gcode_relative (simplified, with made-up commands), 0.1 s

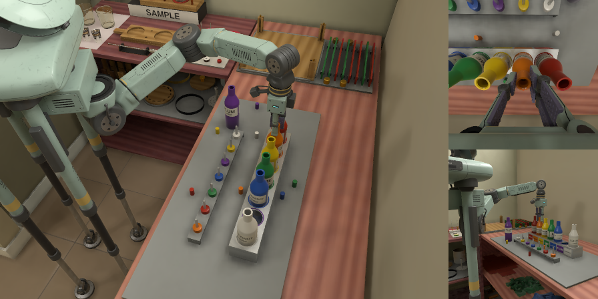R 767 -96 189, 0 0 -100, 40 92 0, 26. Base. Camera 554 -883 981, 4 67 -74, 99 -10 -4

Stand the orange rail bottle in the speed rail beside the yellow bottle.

G91 G1 X0.0 Y0.0 Z0.0 A0.0 B0.0 C0.0 S42.1
